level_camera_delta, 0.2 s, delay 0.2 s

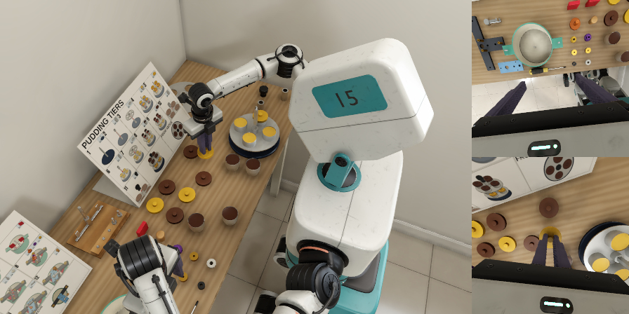R -101 1041 812, -1 100 0, 74 0 67, 14. L -157 862 240, 0 100 0, 38 0 92, 128. Base. Camera 1123, 0 80 60, 100 -1 0

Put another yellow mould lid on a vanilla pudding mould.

R588473534500500499486 L500500500500500500500 B500500500
